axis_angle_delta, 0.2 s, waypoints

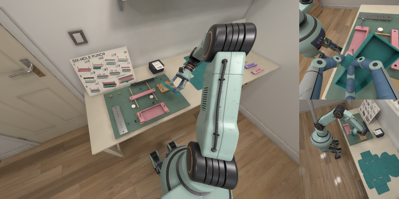R 347 -156 955, -31 72 -63, 87 -5 -49, 11, tips 0 -19 147, 6 9 143, -7 9 143. Base. Head -26 56. Camera 39 179 1469, 51 -25 -83, -44 -90 0

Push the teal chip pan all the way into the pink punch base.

position: -0.4 1.7 0.2; rotation: -0.87 0.09 0.49 8.5; gripper: 0.0; thumb: 0.0 1.8 -0.8; index: -1.0 -1.2 -0.8; middle: 0.9 -1.1 -0.7
base: 0.0 0.0 0.0
